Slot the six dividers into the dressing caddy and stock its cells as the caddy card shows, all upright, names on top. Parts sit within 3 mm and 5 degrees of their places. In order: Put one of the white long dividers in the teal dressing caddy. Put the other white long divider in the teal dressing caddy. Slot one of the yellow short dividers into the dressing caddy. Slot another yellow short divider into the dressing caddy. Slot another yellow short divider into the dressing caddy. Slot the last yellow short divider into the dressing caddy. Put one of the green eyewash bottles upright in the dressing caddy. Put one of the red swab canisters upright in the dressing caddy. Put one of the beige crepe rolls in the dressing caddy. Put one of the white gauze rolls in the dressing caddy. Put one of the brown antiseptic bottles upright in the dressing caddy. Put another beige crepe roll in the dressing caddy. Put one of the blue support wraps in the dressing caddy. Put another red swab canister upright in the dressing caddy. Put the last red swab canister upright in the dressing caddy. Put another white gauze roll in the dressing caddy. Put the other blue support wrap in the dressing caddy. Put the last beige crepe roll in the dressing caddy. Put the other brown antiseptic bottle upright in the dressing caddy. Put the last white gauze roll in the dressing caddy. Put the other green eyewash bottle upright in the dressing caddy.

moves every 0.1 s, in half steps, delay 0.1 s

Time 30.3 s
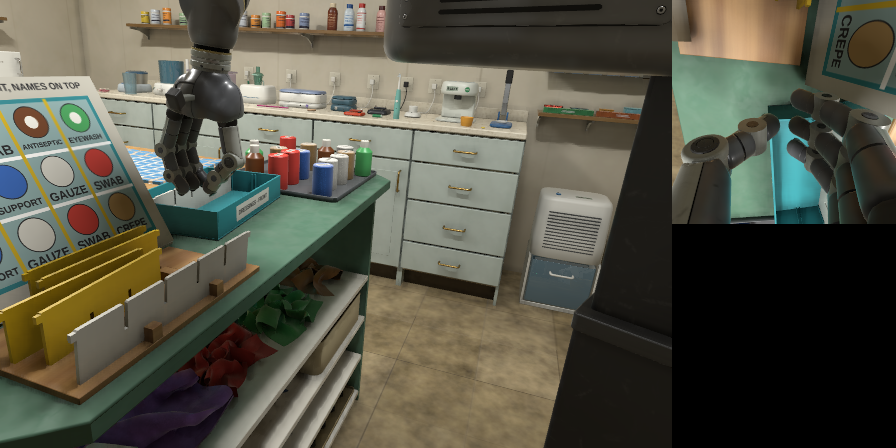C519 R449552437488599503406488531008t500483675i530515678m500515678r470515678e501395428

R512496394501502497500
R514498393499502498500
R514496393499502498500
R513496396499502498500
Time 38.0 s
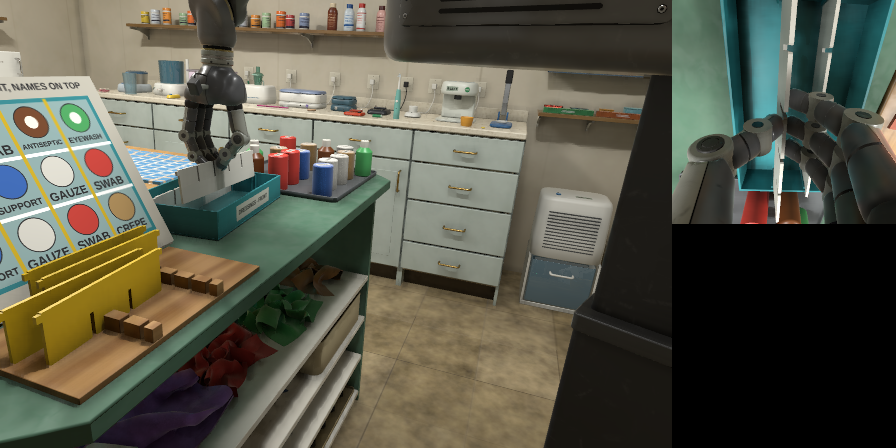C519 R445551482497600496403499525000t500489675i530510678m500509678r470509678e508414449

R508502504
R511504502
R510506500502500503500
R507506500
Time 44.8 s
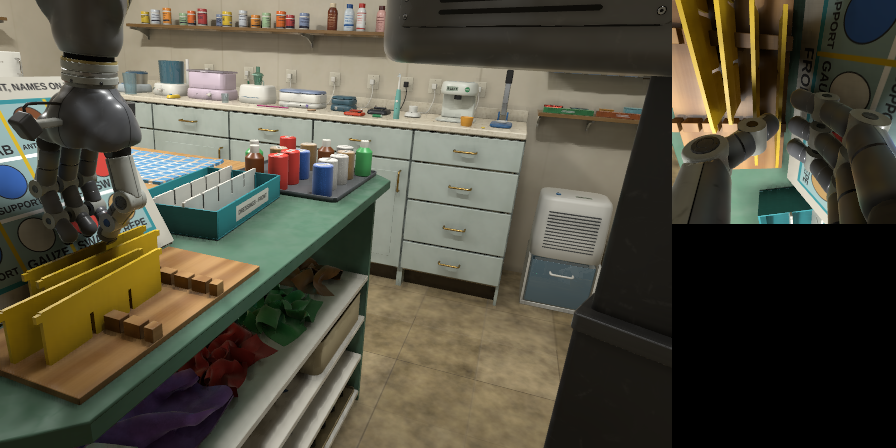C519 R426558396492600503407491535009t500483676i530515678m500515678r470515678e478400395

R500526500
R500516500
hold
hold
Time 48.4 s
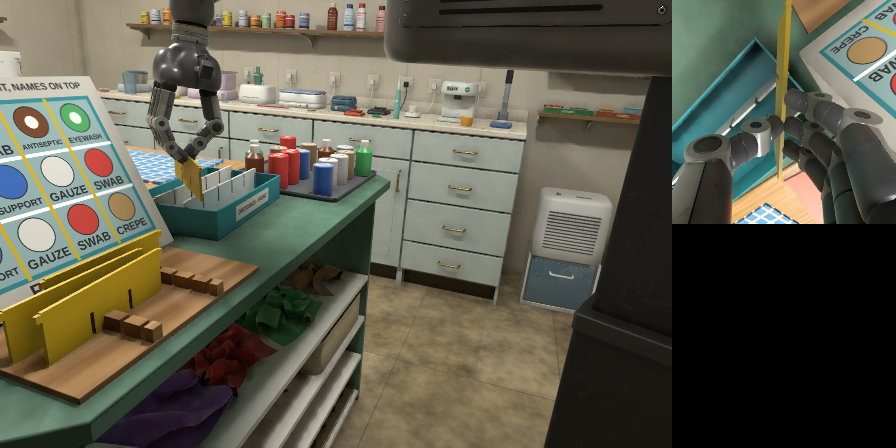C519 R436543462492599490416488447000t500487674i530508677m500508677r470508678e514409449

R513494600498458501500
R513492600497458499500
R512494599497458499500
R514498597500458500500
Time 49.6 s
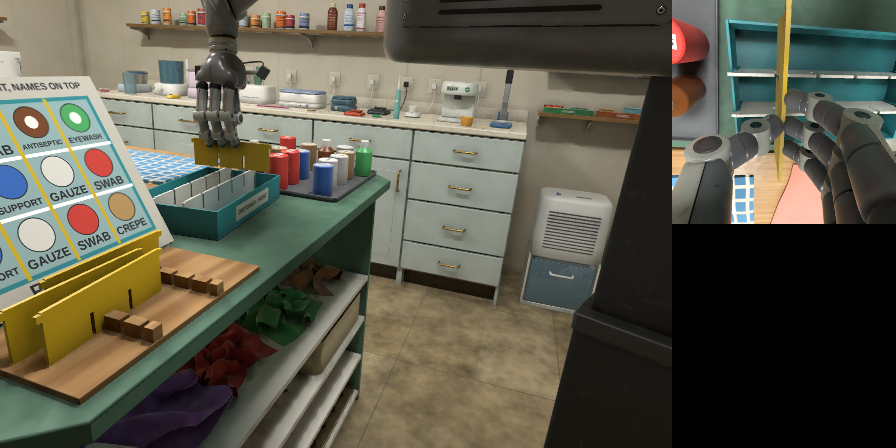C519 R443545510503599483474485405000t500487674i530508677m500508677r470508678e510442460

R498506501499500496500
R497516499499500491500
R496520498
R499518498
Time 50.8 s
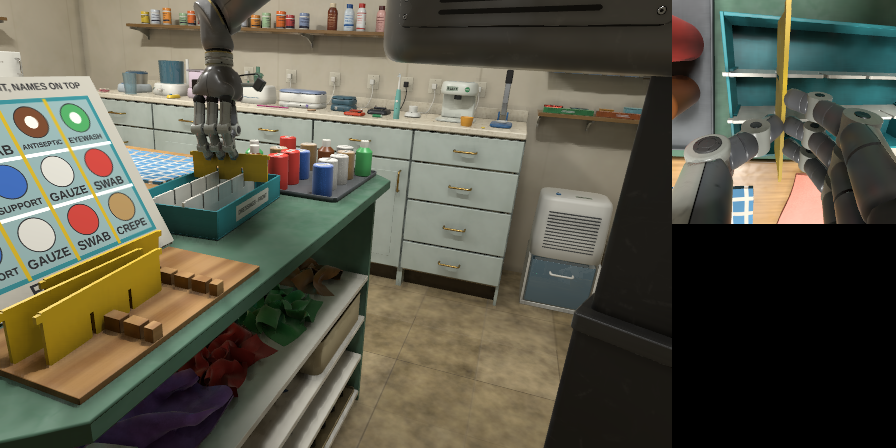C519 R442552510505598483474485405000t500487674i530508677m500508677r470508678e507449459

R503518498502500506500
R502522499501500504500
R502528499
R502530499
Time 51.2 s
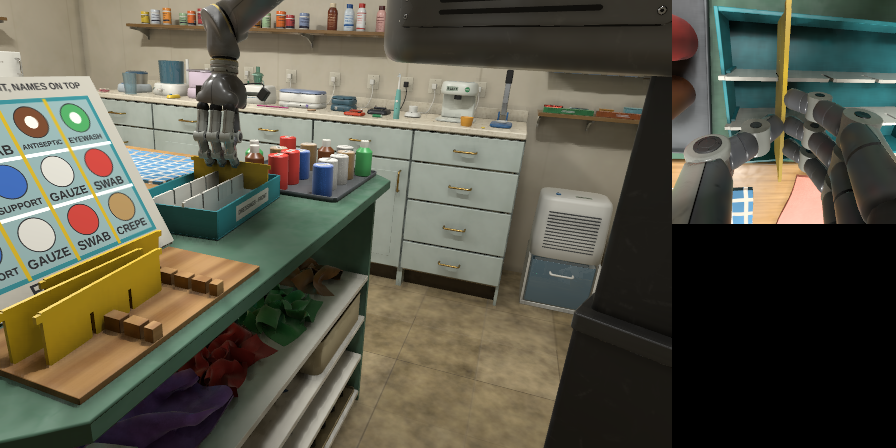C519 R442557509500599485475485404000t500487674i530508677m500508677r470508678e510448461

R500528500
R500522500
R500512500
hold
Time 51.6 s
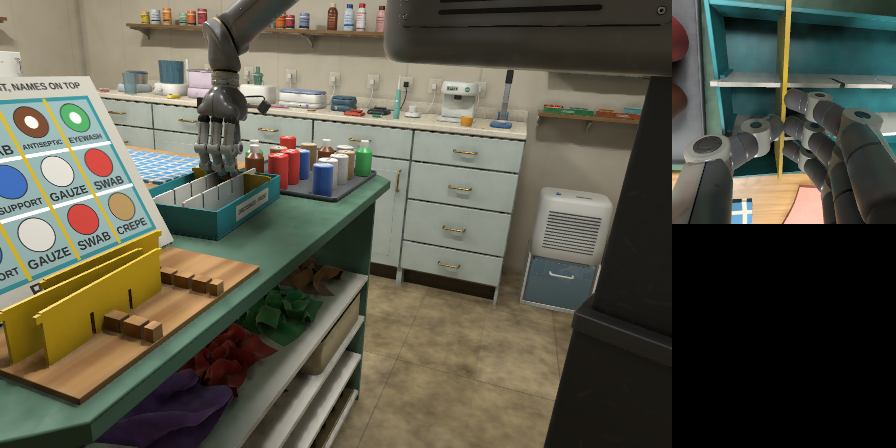C519 R443563509500599485475485404000t500487674i530508677m500508677r470508678e510452461

hold
R500500500
hold
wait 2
Rt500514494i500492497m500492497r500490496
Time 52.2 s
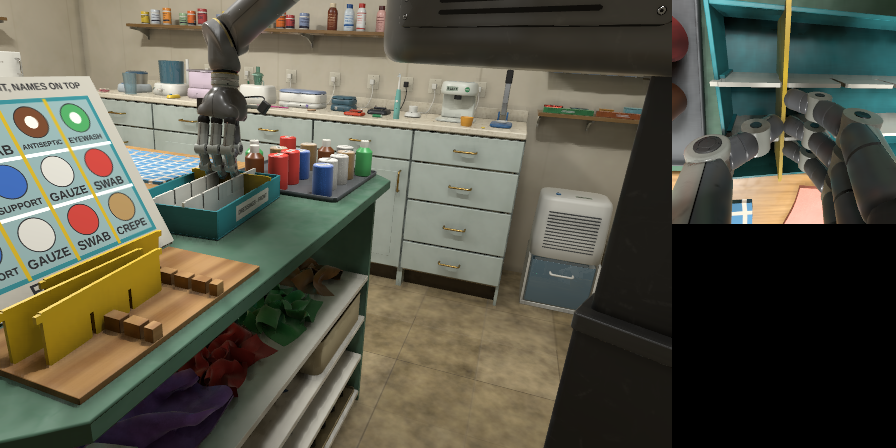C519 R443562509500599485475485404000t500487674i530509677m500509677r470508678e509452460

Rt500502499i500499499m500499499r500498499
Rt500499500i500501500m500501500r500501500
Rt500498500i500502500m500502500r500502500
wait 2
R500494500
R500478500
R501456497500506500500
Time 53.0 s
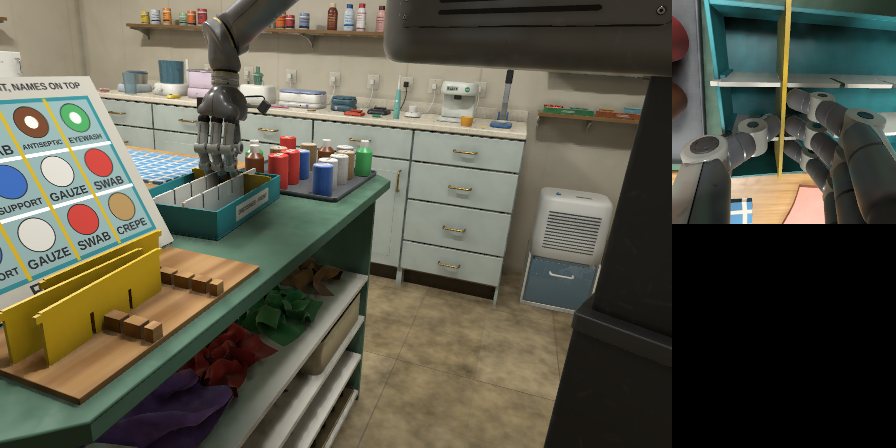C519 R443562509500599485475485404003t500484674i530511677m500511678r470510678e510452461

R501440487500518500500i500502500m500502500r500502500
R498438470500528500500t500500501i500504500m500504500r500505500
R495452440500534500500t500499501
R495472419500536500500i500503501
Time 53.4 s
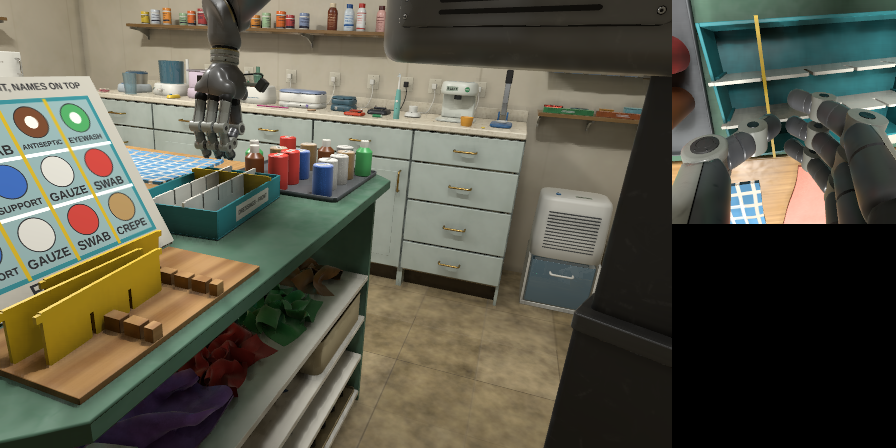C519 R442549504497599486460486410005t500484675i530513677m500513677r470513678e514439461

R494488407500534500500t500499501
R494496407500534500500t500499501
R494500407500536500500
R493502405500536500500
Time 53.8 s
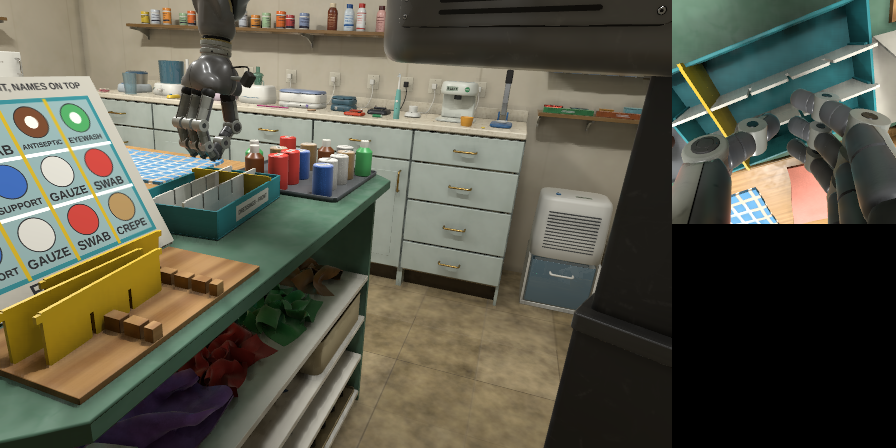C519 R441547484493599488437487424008t500483676i530515678m500515678r470515678e517422458

R493502405500536500500e488456472
R493502405500536500500m500501501e483458468
R494502407502536499500e474458462
R493502405502536499500e467460455
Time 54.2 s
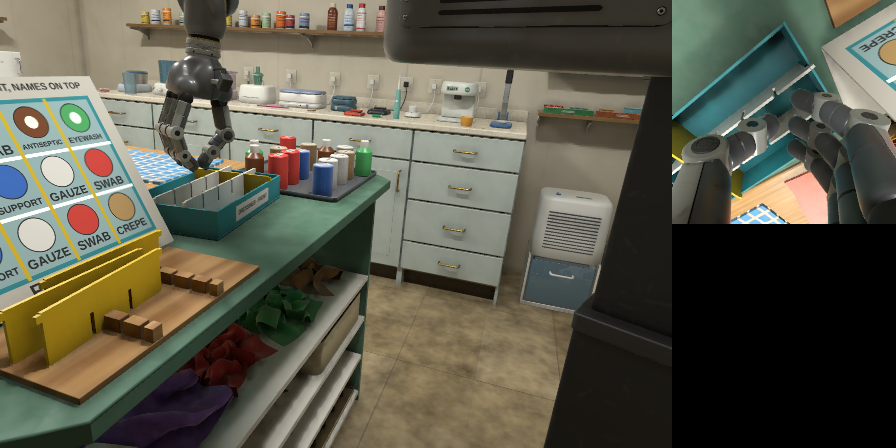C519 R439548463491599492418487444009t500483676i530515678m500515678r470515678e514411451

R493502405500534500500e462462448
R492502408499534498500
R492502408499536498500
R493502405502536499500
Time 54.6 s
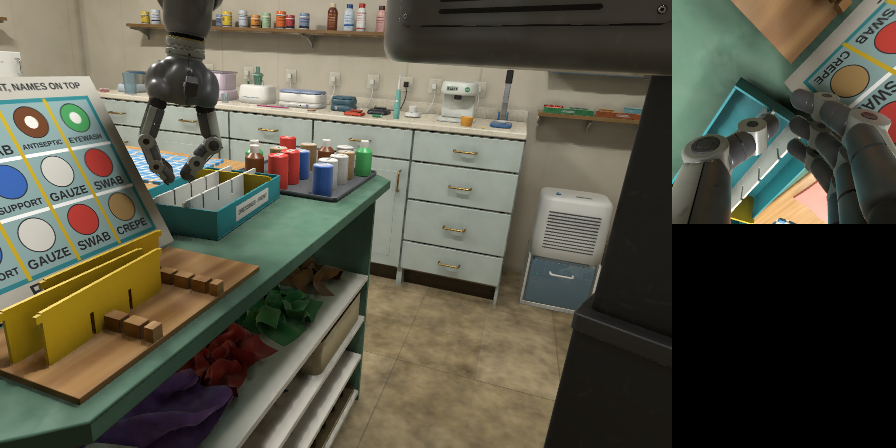C519 R437548442489599495406488469009t500483676i530515678m500516679r470515678e506402439

R493502405502536499500
R493502405502536499500
R494504407501536497500
R492502408499534498500
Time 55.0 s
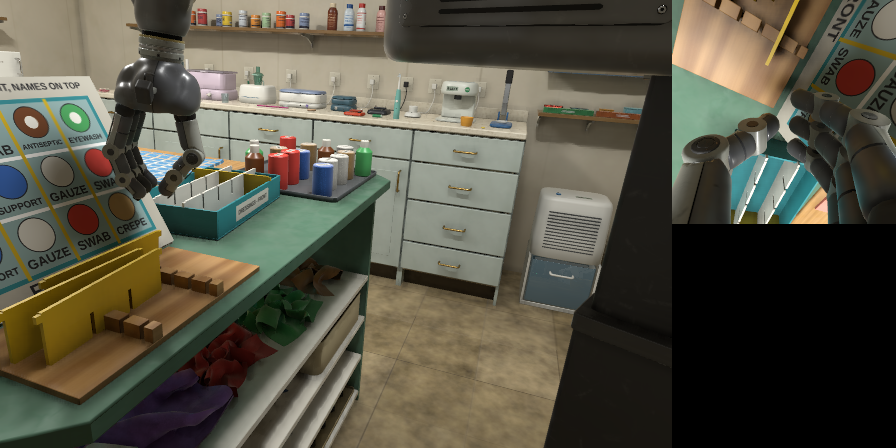C519 R435549421489599499401489496009t500483676i530515678m500516679r470515678e495396422

R492504408500534500500
R494504410502534499500
R494504417501532497500
R497510432501526497500
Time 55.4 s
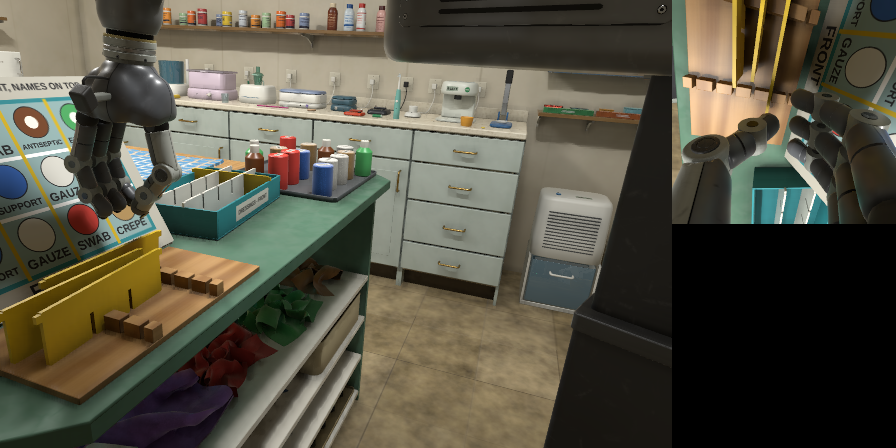C519 R434550400490600502403490522009t500483676i530515678m500516679r470515678e486393402

R497516453500520500500
R498516472500514500500
R499508488
hold
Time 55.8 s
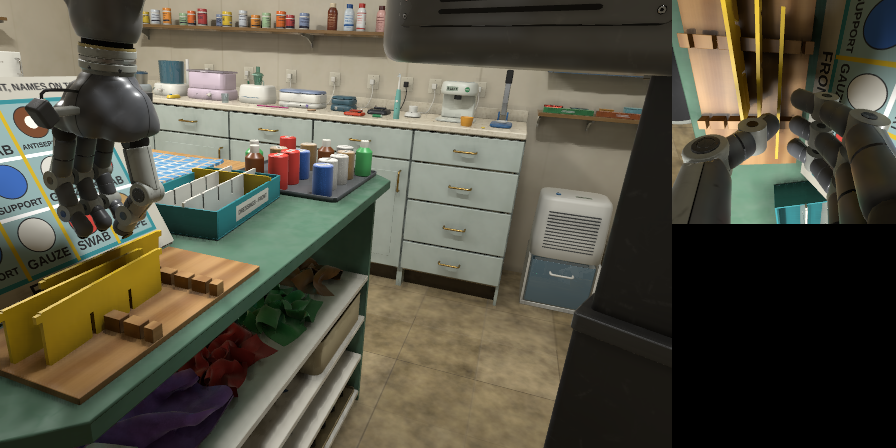C519 R433553391492600503407491536009t500483676i530515678m500516679r470515678e481394390

hold
R501512502
R501524502
R501534502
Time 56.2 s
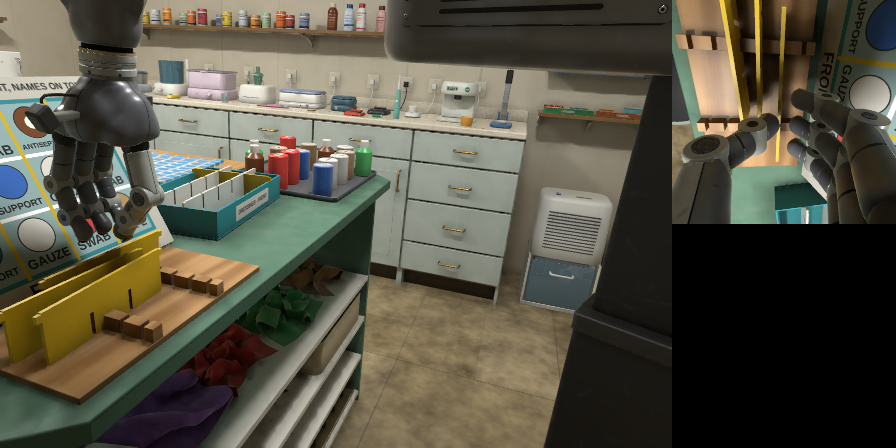C519 R433555391492600503407491536009t500483676i530515678m500516679r470515678e481395390

R500536500
R500530500
R500520500
R503512501t500499500
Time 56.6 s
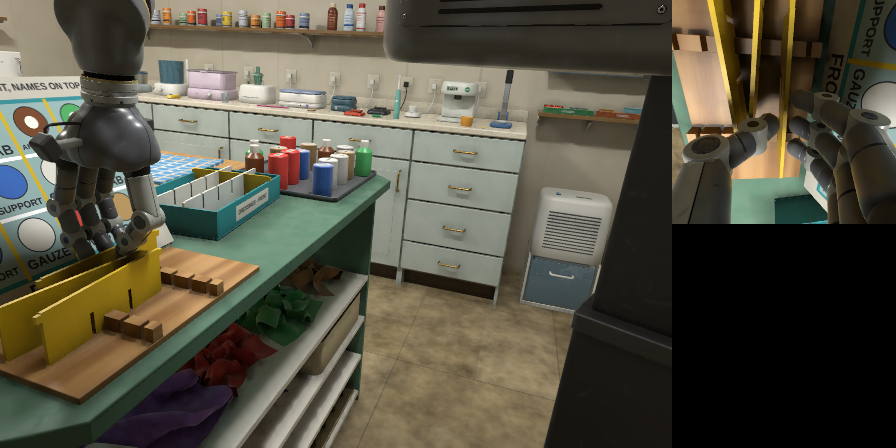C519 R433562392492600503407491536008t500484676i530515678m500516679r470515678e476401389

R504506499
Rt500496501
Rt500495502
Rt500500502i500495500m500495500r500495500
Rt500502502m500494500
Rt500503501i500494500m500494500r500495500
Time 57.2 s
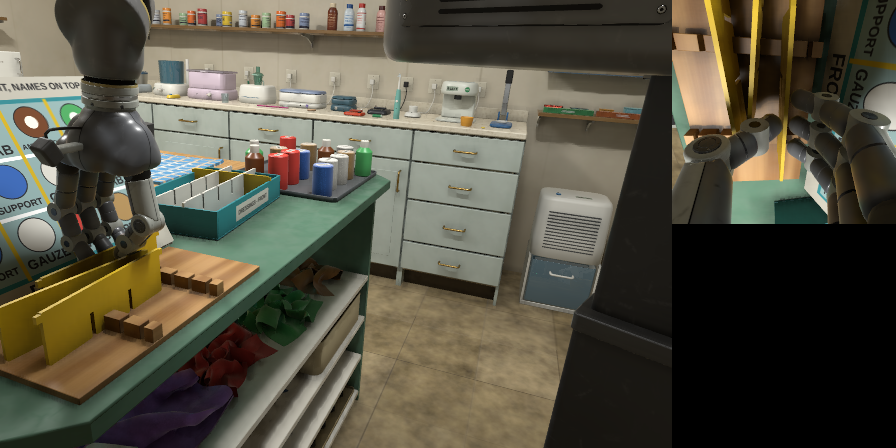C519 R433562392492600503407491536006t500486675i530515678m500515679r470515678e476402389

Rt500499501i500499500m500494500r500494500
Rt500505497i500496498m500496498r500497498
Rt500516492i500491496m500491495r500492496
Rt500526486i500486494m500486493r500487494
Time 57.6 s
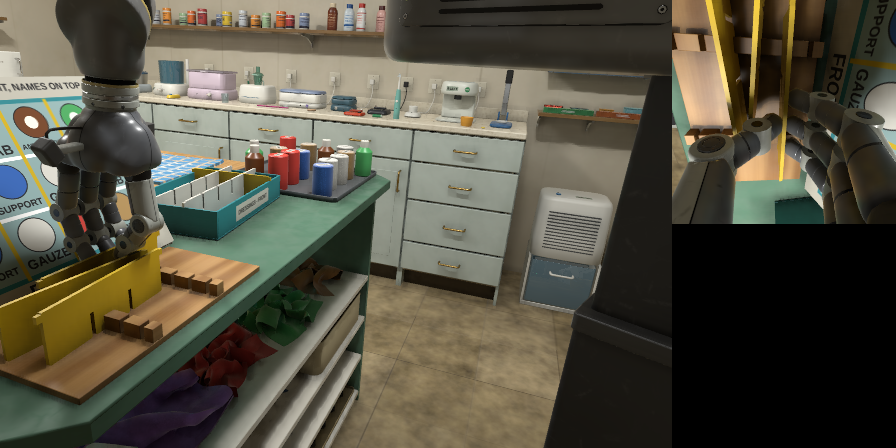C519 R433562392492600503407491536000t500487676i530511679m500511679r470510679e476402389

Rt500527485i500485494m500485493r500486494
Ri500485493r500485493
hold
R500498500m500484493
R500482500
R501462502
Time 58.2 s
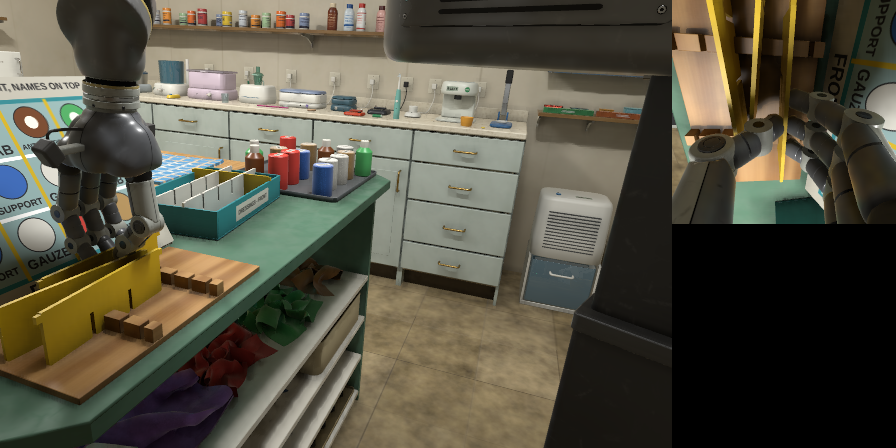C519 R433562392492600503407491536000t500489675i530510678m500510678r470510678e476402389

R502448513
R502444530500498500500
R503454561498482501500
R505468584498462501500
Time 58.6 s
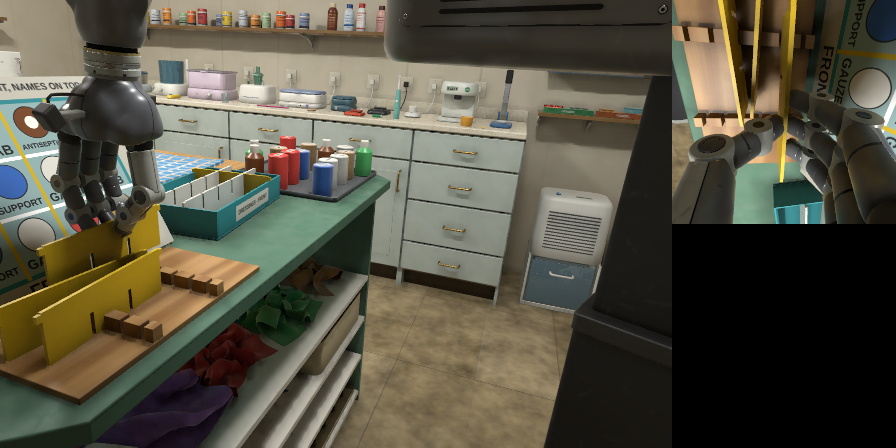C519 R433552395491600504407490535000t500489675i530510678m500510678r470510678e482394392

R507480598498454501500
R505486599498454501500
R505492599496454501500
R503494600496454501500
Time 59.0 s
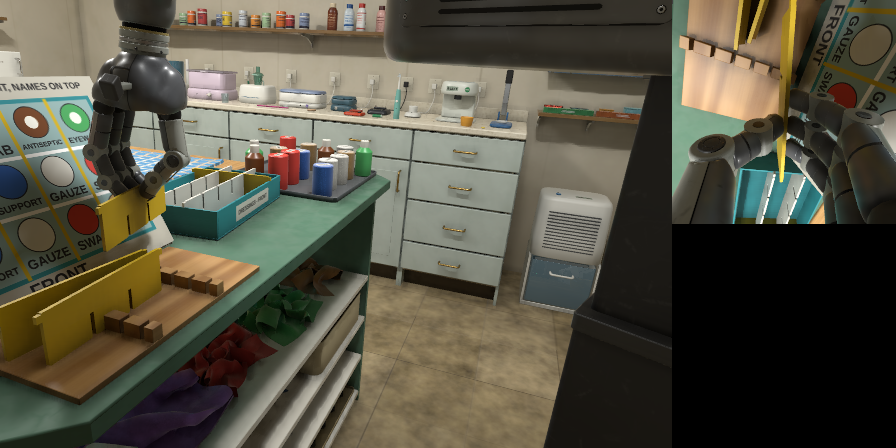C519 R435547415490599500401490503000t500489675i530510678m500510678r470510678e492393413

R506494603497452502500
R506494600498452501500
R506494600498452501500
R503496600497452502500
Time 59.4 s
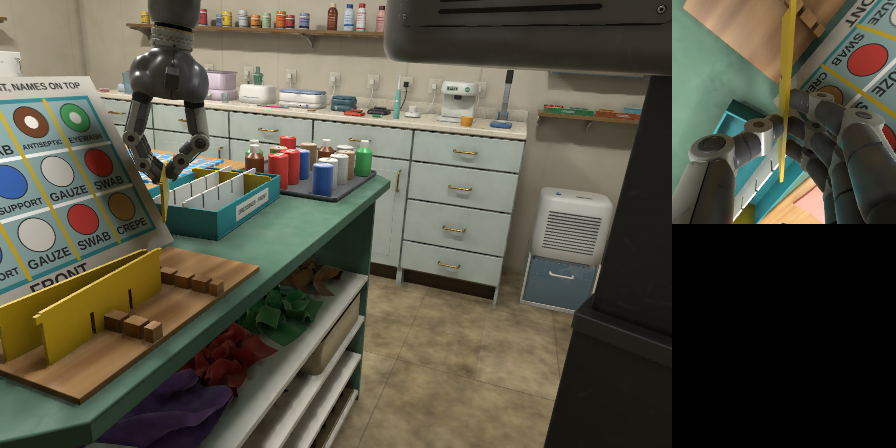C519 R436546434490599494405489472000t500489675i530510678m500510678r470510678e504399435

R504496601497452502500
R504494601497452499500
R503494600497452499500
R504496597498452501500
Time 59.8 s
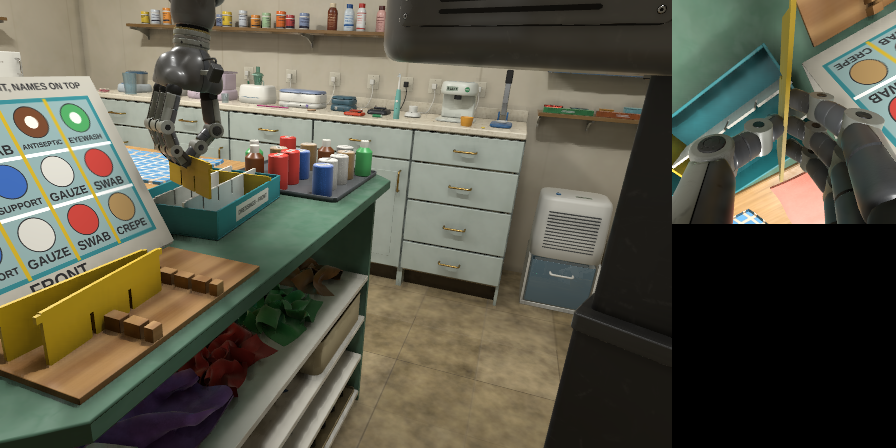C519 R437544460493599488425487436000t500489675i530510678m500510678r470510678e513410450

R505498599500454500500
R504498594499456498500
R504500583499460498500
R501502572500464500500
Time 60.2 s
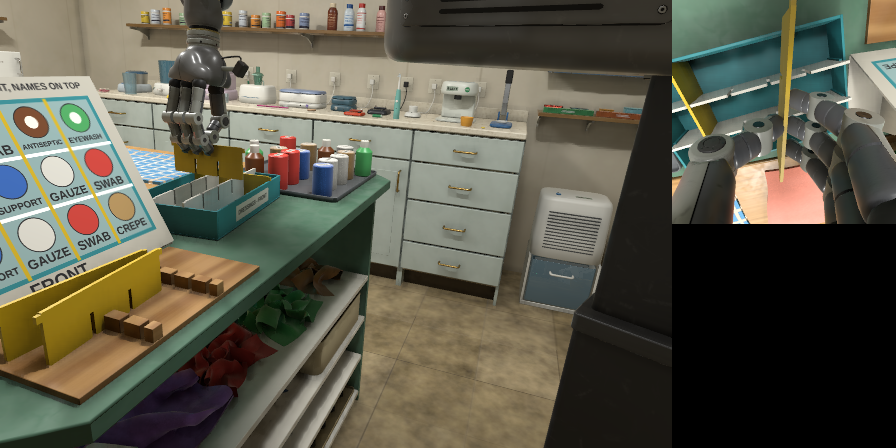C519 R438543482499599484452486414000t500489675i530510678m500510678r470510678e515422457

R501508555500472500500
R502512538500480500500
R501508519502488499500
R499502506
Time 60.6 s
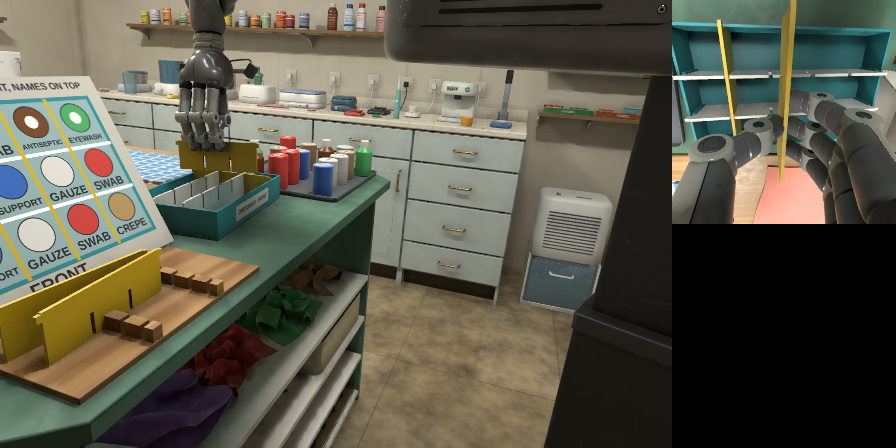C519 R439545494502599483472484405000t500489675i530510678m500510678r470510678e512432458

hold
hold
R499510503503500498500
R498522504505498497500
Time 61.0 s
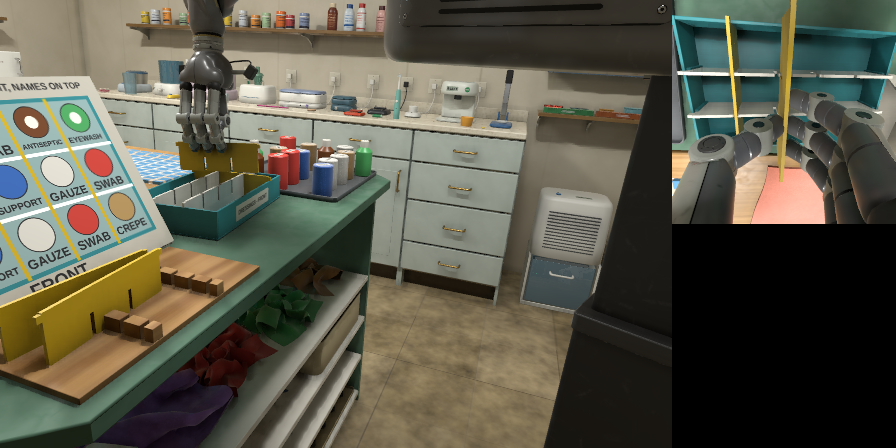C519 R439545495503599484474485405000t500489675i530510678m500510678r470510678e511433458

R497524499
R497520499503500501500
R500516500
R500512500
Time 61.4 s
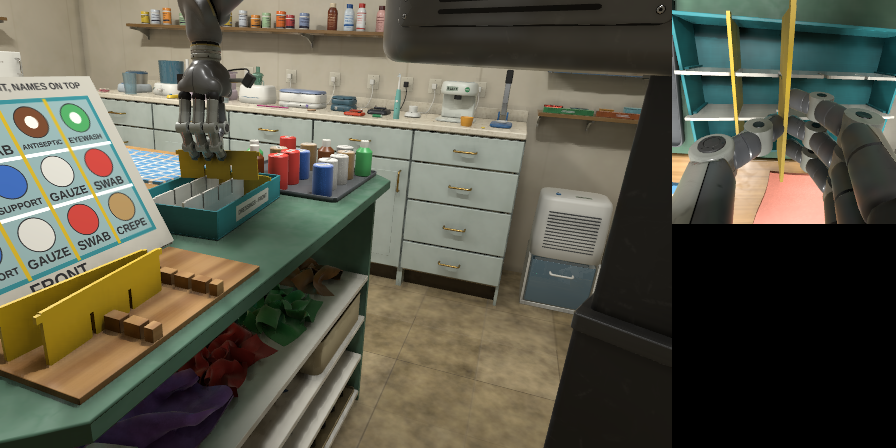C519 R438549495505599486474488404000t500489675i530510678m500510678r470510678e509435458

R496508501
R494504502
R496504501499500503500
R502510499501500504500
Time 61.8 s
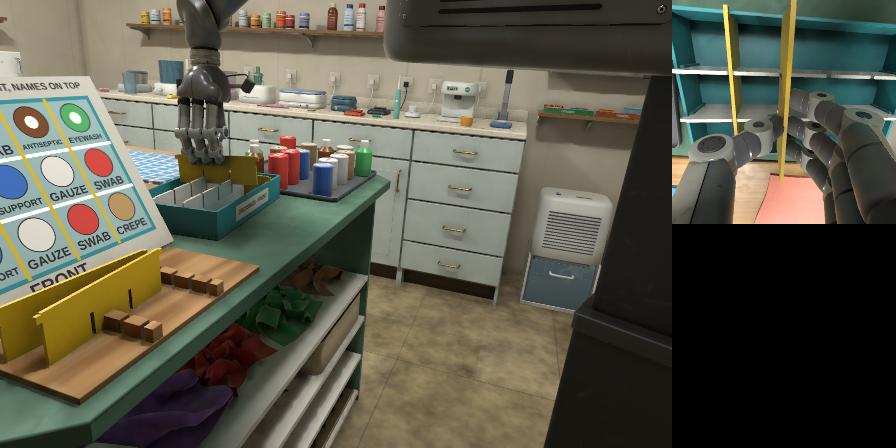C519 R438552496504599487474488404000t500489675i530510678m500510678r470510678e508437458

R504514499502500506500
R504516499503500508500
R504518499502500506500
R504520499501500504500
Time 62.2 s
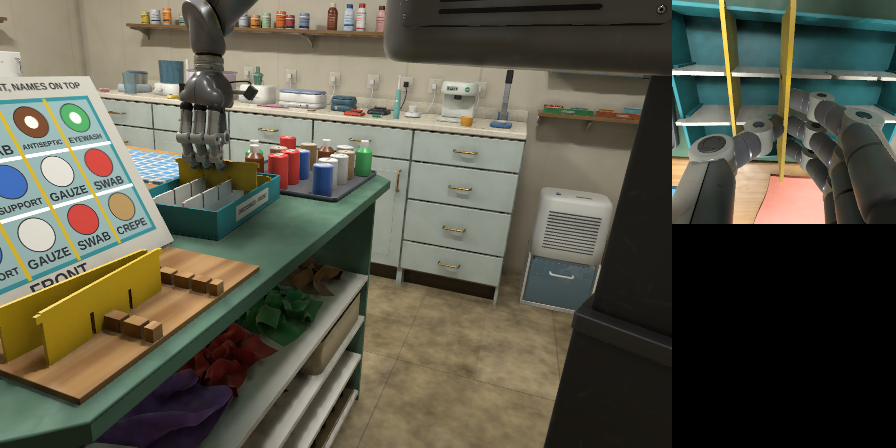C519 R438555496500599488475488404000t500489675i530510678m500510678r470510678e511437459

R502528499e508522509
R502532499e503528508
R502528499e498522504
R500520500e494510499
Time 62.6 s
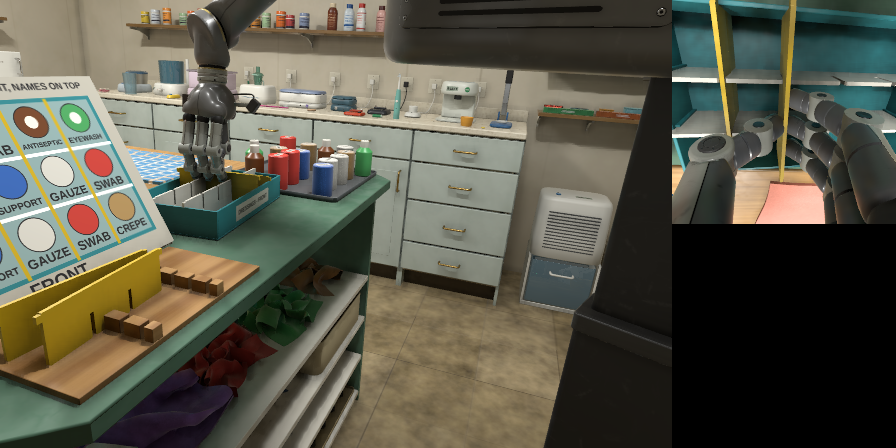C519 R439561495498599488475488404000t500489675i530510678m500510678r470510678e512441461

R500512500e496504498
Re500502500
hold
hold
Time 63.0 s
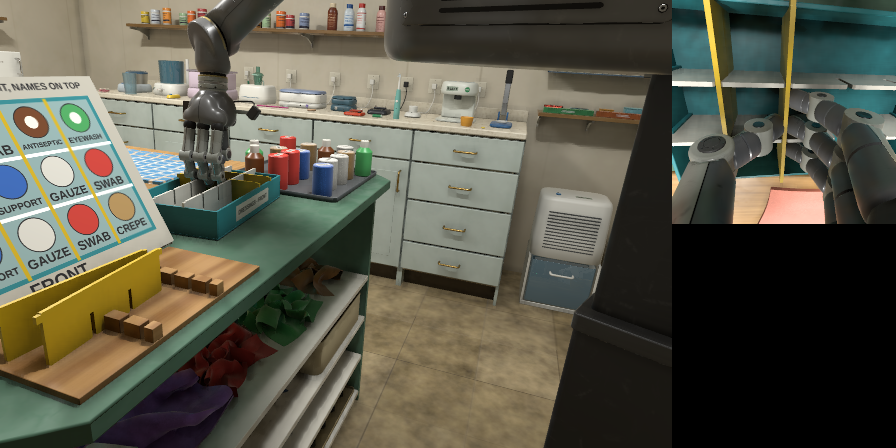C519 R439564495498599488475488404000t500489675i530510678m500510678r470510678e512442461

R500482500
R500460500
R500448500
R502446499
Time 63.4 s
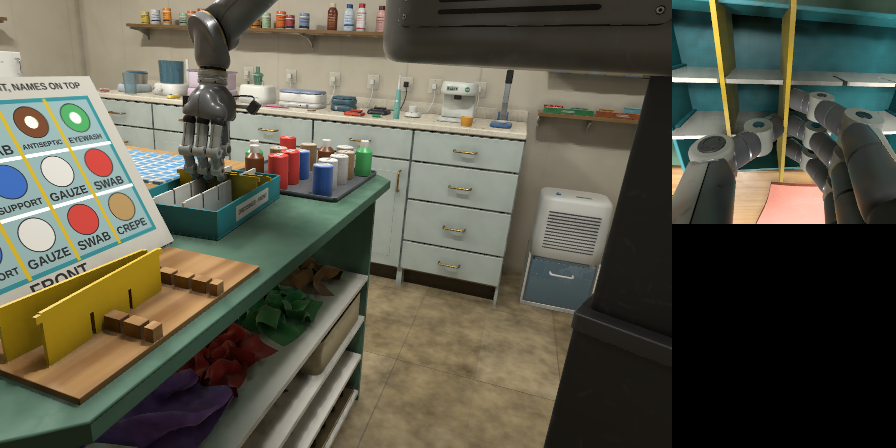C519 R439561496498599488475488404000t500489675i530510678m500510678r470510678e512439460

R500446500
R500450500
R502470499500500500500
hold
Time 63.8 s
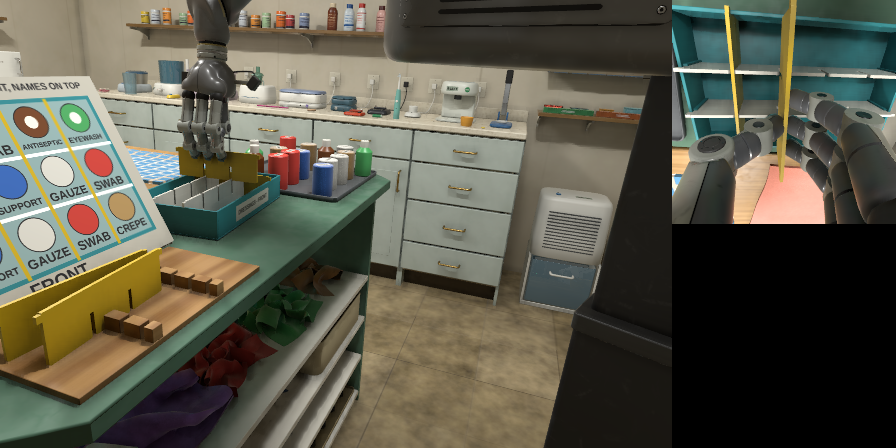C519 R439548495498599488475488404000t500489675i530510678m500510678r470510678e514431459

hold
hold
R498494501497500492500
R498490501495500486500
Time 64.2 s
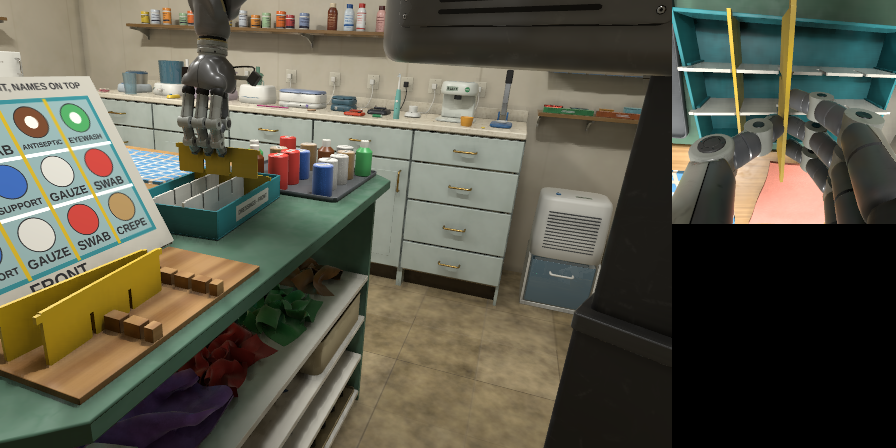C519 R439547495498599488475488404000t500489675i530510678m500510678r470510678e515430459

R496494501
hold
hold
hold
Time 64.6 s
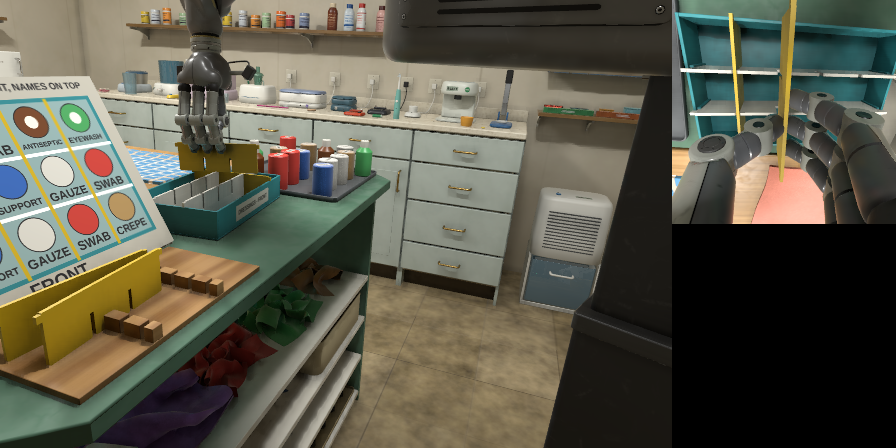C519 R438546495504599486474488404000t500489675i530510678m500510678r470510678e510432458

R499510498
R500518500
R502520499
R500518500
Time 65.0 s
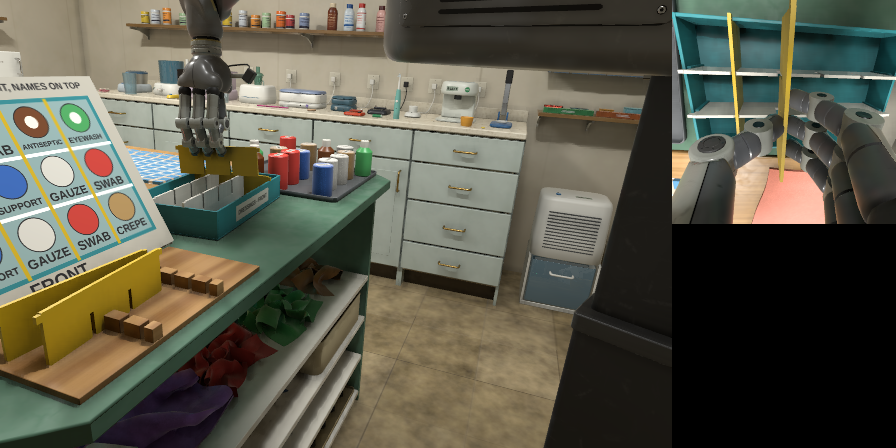C519 R439548495504599486474488404000t500489675i530510678m500510678r470510678e510434458

R500516500
R498514501
R496508501
R493504500
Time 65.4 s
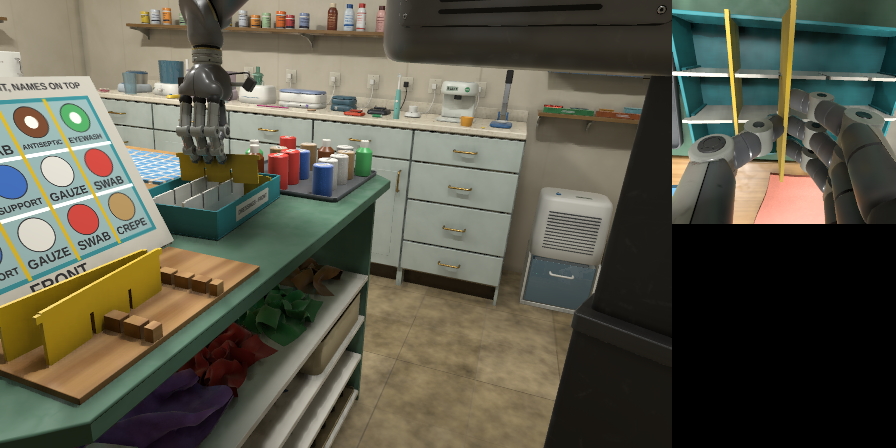C519 R439551495504599486474488404000t500489675i530510678m500510678r470510678e509436458

R496504501501500502500
R502510499501500504500
R504514499502500506500
R504514499502500506500
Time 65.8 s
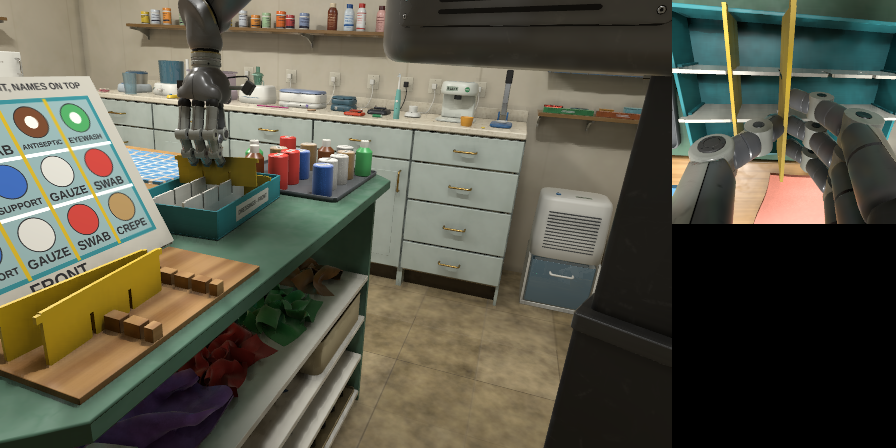C519 R438553496503599487474488404000t500489675i530510678m500510678r470510678e509437458

R504508499501500504500
hold
hold
hold
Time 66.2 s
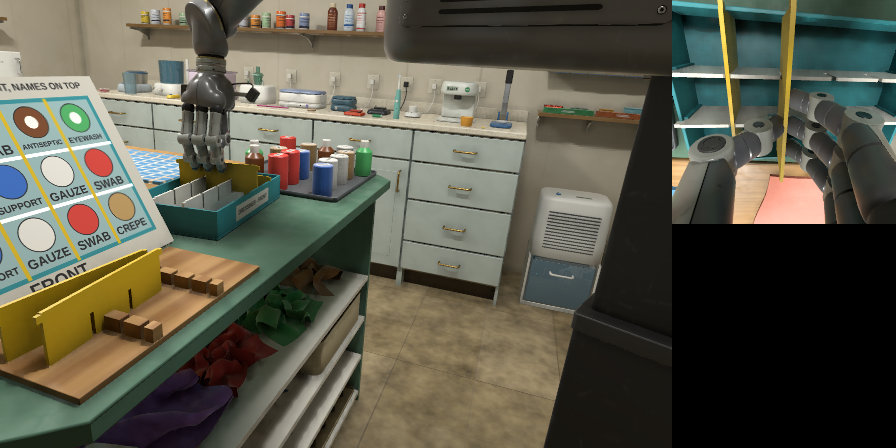C519 R439555495500599487475488404000t500489675i530510678m500510678r470510678e512437460

R500508500501500502500
R502520499
R502530499
R500534500501500502500
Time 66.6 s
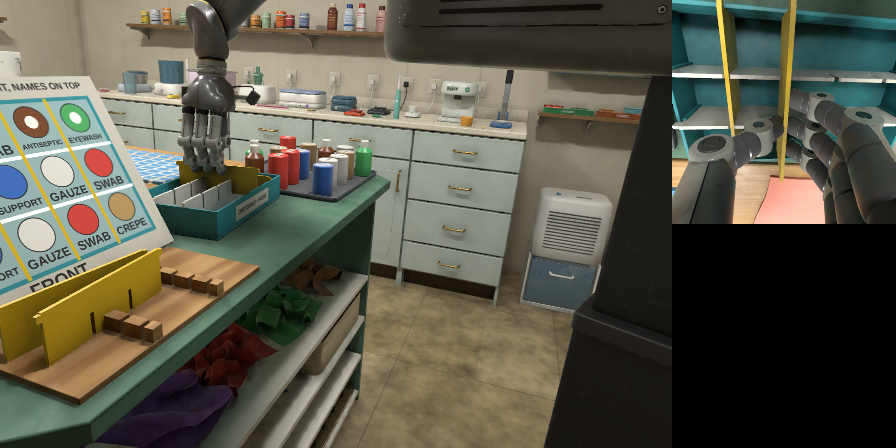C519 R439557495499599488475488404000t500489675i530510678m500510678r470510678e512438460

R500528500
R502520499
hold
R500504500
